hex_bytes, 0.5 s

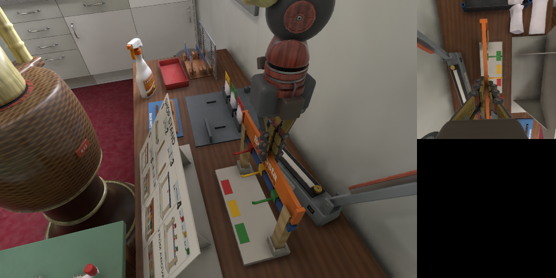R 107 373 321, -1 100 -1, -97 -1 -23, 7. Base. Camera 1253, -4 71 70, 100 5 0

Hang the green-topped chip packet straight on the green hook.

800800800800800800DAF800800800
